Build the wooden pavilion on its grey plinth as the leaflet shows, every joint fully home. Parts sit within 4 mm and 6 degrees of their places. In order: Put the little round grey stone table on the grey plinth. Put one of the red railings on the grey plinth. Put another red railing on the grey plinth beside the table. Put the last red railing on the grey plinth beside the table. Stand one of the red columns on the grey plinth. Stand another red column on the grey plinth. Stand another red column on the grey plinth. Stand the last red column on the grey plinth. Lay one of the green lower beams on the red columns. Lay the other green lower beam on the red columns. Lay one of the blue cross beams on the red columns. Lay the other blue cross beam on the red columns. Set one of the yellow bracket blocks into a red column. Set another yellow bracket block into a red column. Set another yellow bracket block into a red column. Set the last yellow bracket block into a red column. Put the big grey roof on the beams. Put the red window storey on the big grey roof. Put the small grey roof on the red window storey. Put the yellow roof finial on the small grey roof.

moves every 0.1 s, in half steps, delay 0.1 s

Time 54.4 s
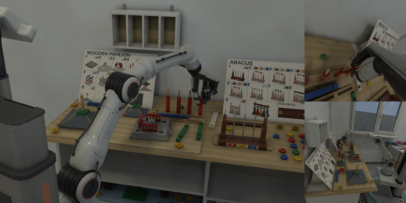C522 R567658637500600499578500562011t522550676i534584678m509582678r486557592l470555583e478601534

R499480498t501510497r500500496l501501496
R496462498m500495498r500501496
R486444492i498493498r500501496l501501497
R471436480501502502500t501510497r500501496l500501497
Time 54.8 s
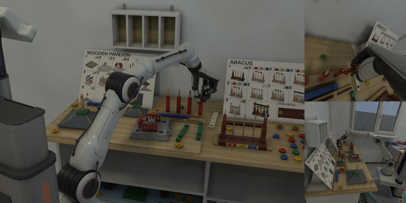C522 R567655637500600499578500562010t521551676i534584678m509581678r486557587l470556579e478601534

R447438465500504500500t501511497r499501496l500501497
R428448453498506501500t501512497m500495498r499501496l500501497
R413460448498508501500t502513496i499492497l500501497
R409474442498508501500m500494497r500502498l500501498
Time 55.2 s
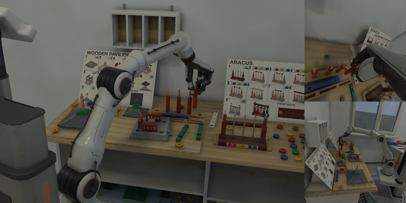C522 R557642631500600500580500560010t521551676i534584678m509581677r486558582l470558575e471594526

R403484440499508503500l500501499
R406490441499508503500r500502499l500501499
R407502443497506502500r499502499
R413514444497506502500
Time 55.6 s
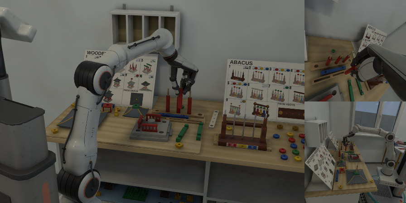C522 R537638618500600501584499555009t521552676i534584678m509581677r486559580l469559573e456584510

R432530456498506504500
R451538467498504504500
R473538484
R489530493
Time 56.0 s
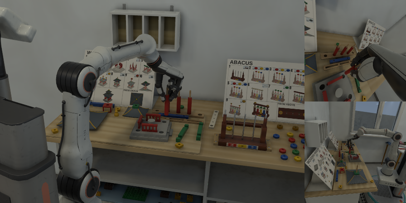C522 R523642609500600501586500551009t521552676i534584678m509581677r486561579l469559572e447581497

R498518497
hold
hold
hold
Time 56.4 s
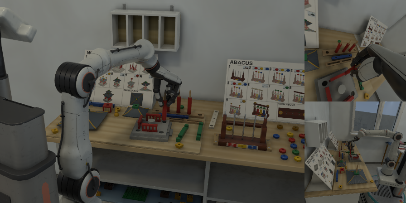C522 R520648608499600500586501551009t521552676i534584678m509581677r485561579l469559572e446581496

hold
hold
R501500497
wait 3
R501504497
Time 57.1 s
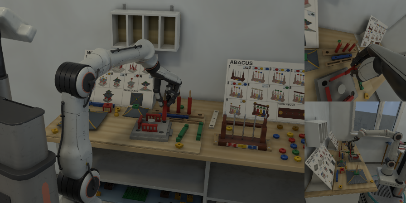C522 R520648608499600500586501551009t521552676i534584678m509581677r485561579l469559572e446581496

R501510497
R501510497
R501508497
R499508498
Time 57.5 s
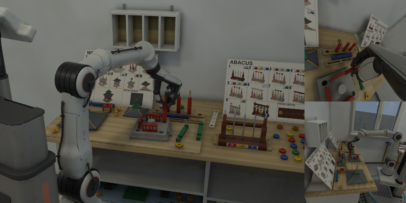C522 R521650608499600500586501551009t521552676i534584678m509581677r485561579l469559572e446581496

R499508498
hold
R502500499
hold
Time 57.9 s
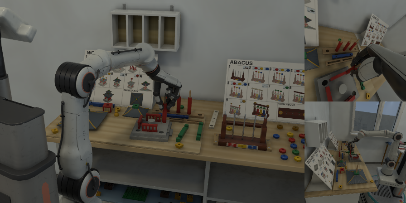C522 R521652607499600500586501551009t521552676i534584678m509581677r485561579l469559572e446581496

hold
R499504498
R500510500
R500510500
R499508498t502510497i498494498m499496498
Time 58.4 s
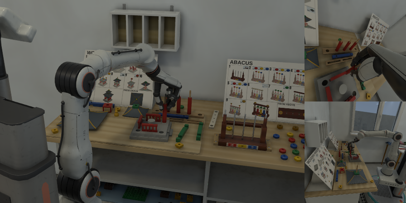C522 R521653608499600500586501551009t521552676i534584678m509581677r485561579l469559572e446581496

R499506498t501503499i499498499m500499499
R501504497t500499500i500501500m500501500
Rt500499500m501502500
Rt500498500i500502500m500502500
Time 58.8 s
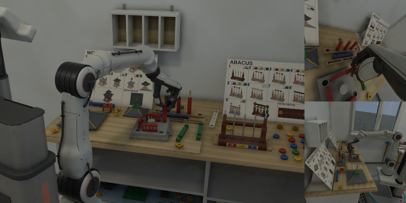C522 R521654608499600500586501551011t522550676i534584678m509581677r485561579l469559572e446581496

Rt500498500i500502500m500503500
Rt500494500i500506500m500507500r500499502l500499502
Rt500493500i500507500m500508501r501496505
Ri500504500r500497509l501497507
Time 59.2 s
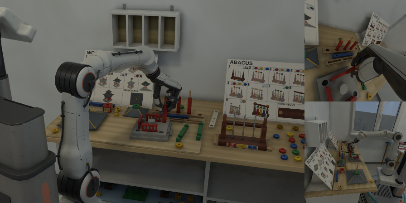C522 R521655607499600500586501551018t521547677i534588678m509585677r486560580l469559572e446581496

Rr500499506l501499504
R500492500r500500504l501498507
R500478500r500500503l501499506
R499460498
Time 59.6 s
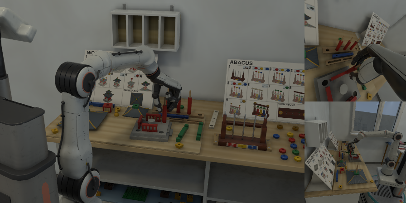C522 R521654608499600500586501551028t521542676i534592678m509591678r486558588l469557579e446581497

R499440498r500500503
R500426500r500500503l501500502
R503426501r500500503
R510436508t500499500i499501500m500502500
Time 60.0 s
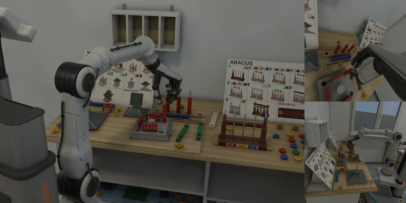C522 R521642608499600500586501551029t521542676i534592678m509591678r486557591l470556584e446581496

R523452521500502500500
R538468535i500501500r500500501
R554486551500502500500t500499500
R564500564499502498500
